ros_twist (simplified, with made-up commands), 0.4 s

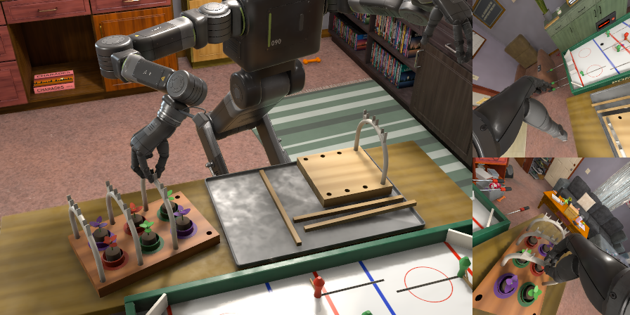R 399 -599 197, 1 -6 -100, 1 -100 6, 3, tips 14 35 124, 23 53 126, 6 53 125, -10 40 59, -21 39 54. L 599 81 426, -1 0 -100, -100 0 1, 96, tips 15 12 123, 21 -106 124, 4 -106 125, -13 -107 122, -28 -104 102. Base. Camera 1406 -931 979, -71 40 -58, 50 87 -2

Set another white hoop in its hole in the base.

right_twist: {linear: {x: 0.003, y: 0.001, z: -0.033}, angular: {x: 0.00, y: 0.00, z: 0.00}}
right_gripper: {position: 0.000}
right_thumb: {thumb_x: 0.000, thumb_y: 0.000, thumb_z: 0.000}
right_index: {index_x: 0.000, index_y: 0.000, index_z: 0.000}
right_middle: {middle_x: 0.000, middle_y: 0.000, middle_z: 0.000}
right_ring: {ring_x: -0.002, ring_y: 0.004, ring_z: -0.004}
right_little: {little_x: -0.001, little_y: 0.002, little_z: -0.002}
left_twist: {linear: {x: 0.000, y: 0.000, z: 0.000}, angular: {x: 0.00, y: 0.00, z: 0.00}}
left_gripper: {position: 0.096}
left_thumb: {thumb_x: 0.000, thumb_y: 0.000, thumb_z: 0.000}
left_index: {index_x: 0.000, index_y: 0.000, index_z: 0.000}
left_middle: {middle_x: 0.000, middle_y: 0.000, middle_z: 0.000}
left_ring: {ring_x: 0.000, ring_y: 0.000, ring_z: 0.000}
left_little: {little_x: 0.000, little_y: 0.000, little_z: 0.000}
cmd_vel: {linear: {x: 0.000, y: 0.000}, angular: {z: 0.000}}
